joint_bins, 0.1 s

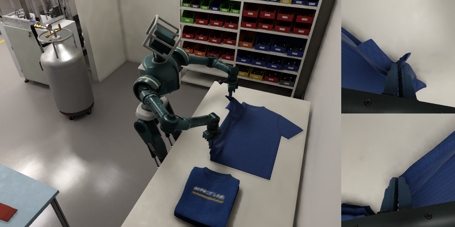R joints 87 42 -105 98 86 -73 86, 465 -191 888, -1 1 -100, 50 87 0, 4. L joints 57 50 -54 104 72 -104 64, 454 260 957, 1 0 -100, -32 95 0, 4. Torso joints 427. Base. Camera 802 -1417 2156, -35 70 -63, 90 43 -3

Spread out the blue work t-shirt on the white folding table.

128 131 128 133 127 128 122 4 125 133 129 138 130 129 128 5 128 128 128 128
